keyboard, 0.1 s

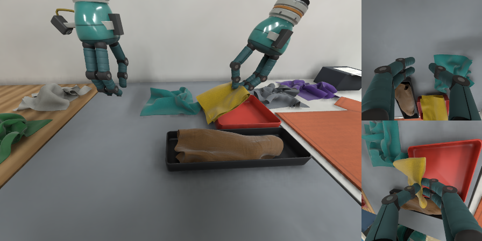R 162 141 339, -34 94 -3, 94 34 5, 0, tips 0 -11 145, 12 5 147, -12 6 147. L -150 124 294, 0 100 0, 11 0 99, 28, tips 0 23 145, 12 -22 146, -12 -22 146. Base. Head 0 38. Camera 248, 0 62 79, 100 0 0

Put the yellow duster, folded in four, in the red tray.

R> d3 f4 w1
